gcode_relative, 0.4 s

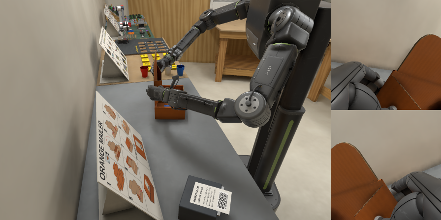R 552 -90 970, -5 95 -31, 100 5 0, 16, tips 12 27 103, 18 55 105, 3 55 104, -11 55 103, -23 55 92. L 543 77 970, 4 -95 -31, -100 -5 0, 16, tips 12 -27 103, 16 -56 104, 2 -56 104, -11 -55 102, -23 -55 92. Base. Camera 428 978 1463, 7 -82 -57, -100 -8 -1

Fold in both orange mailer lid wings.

T1 G91 G1 X0.0 Y-47.4 Z0.7 A0.0 B0.0 C0.0 S36.2
T1 M100 (thumb) 1.0 -6.1 1.0
T1 M100 (index) 0.1 1.6 1.4
T1 M100 (middle) -0.2 2.0 1.8
T1 M100 (ring) 0.2 2.2 -0.8
T1 M100 (little) -0.9 0.7 0.0
T2 G91 G1 X-5.2 Y47.9 Z-0.3 A0.0 B0.0 C0.0 S36.7
T2 M100 (thumb) 0.5 6.8 1.3
T2 M100 (index) 1.2 -0.5 1.3
T2 M100 (middle) 0.7 -2.3 0.9
T2 M100 (ring) 0.0 -3.6 0.1
T2 M100 (little) -0.1 -3.1 0.1
